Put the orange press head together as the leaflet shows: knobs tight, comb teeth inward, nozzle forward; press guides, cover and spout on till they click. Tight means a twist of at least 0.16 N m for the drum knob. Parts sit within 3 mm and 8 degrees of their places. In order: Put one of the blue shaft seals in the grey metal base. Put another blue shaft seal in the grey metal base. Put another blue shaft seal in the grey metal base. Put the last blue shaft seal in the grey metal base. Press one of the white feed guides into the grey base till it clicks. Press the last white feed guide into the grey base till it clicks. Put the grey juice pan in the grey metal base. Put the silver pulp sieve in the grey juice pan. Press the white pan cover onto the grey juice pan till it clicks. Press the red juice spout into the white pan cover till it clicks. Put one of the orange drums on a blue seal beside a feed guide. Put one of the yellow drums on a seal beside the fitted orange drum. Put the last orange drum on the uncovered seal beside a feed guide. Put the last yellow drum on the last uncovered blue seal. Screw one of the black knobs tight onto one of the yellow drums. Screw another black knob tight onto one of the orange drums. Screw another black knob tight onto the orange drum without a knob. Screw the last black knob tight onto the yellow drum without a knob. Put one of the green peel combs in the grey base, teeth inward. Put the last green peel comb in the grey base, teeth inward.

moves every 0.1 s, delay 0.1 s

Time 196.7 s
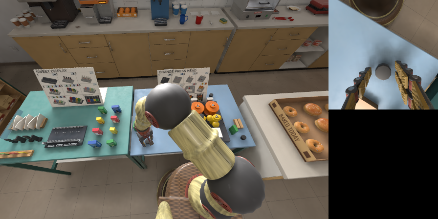C557 R474722321500600500419500441054e507558288

hold
hold
hold
hold
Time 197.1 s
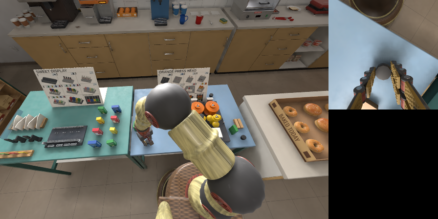C557 R474722321500600500419500441034e507558288

hold
hold
hold
R502487500
R506476503500497501500
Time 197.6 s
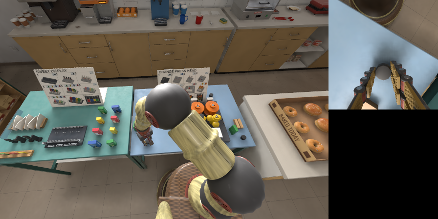C557 R474722321500600500419500441034e507558288

R518471510500489501500
R531473517500481500500
R537477522501477499500
R539481523501476499500
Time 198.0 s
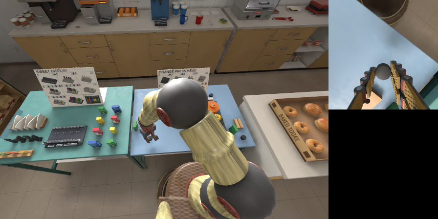C557 R481712326499600500429499430034e516551286

R539484523501475499500
R539483524501475498500
R540483524501475498500
R540483523500475499500
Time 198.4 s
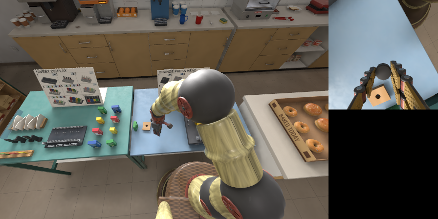C557 R497705335499600500458499409034e526547286

R541484523500474499500
R540483524501474499500
R540483523501475498500
R540483523501475498500
